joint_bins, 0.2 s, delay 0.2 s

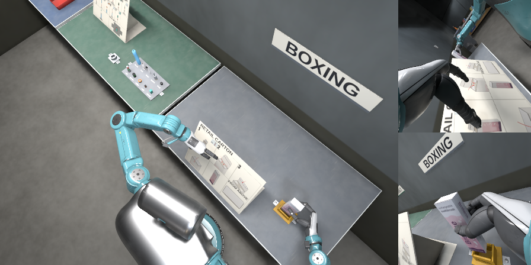R joints 16 67 -6 103 127 -43 13, 499 -280 987, -2 94 -35, 100 3 1, 24, tips 15 27 124, 21 65 125, 4 65 125. L joints 79 71 -47 137 106 -60 -20, 380 160 1054, 23 -17 -96, -15 97 -21, 96, tips 7 19 120, 22 -75 126, 5 -110 125. Torso joints 249. Base. Camera 171 -191 2217, 21 35 -91, 73 -68 -9

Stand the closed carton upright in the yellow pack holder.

123 126 130 128 127 131 125 23 128 128 128 128 128 128 128 128 128 128 128 128 128 128 128 128 255 128 128 128 128 128 128 128 128 128 128 128 128 128
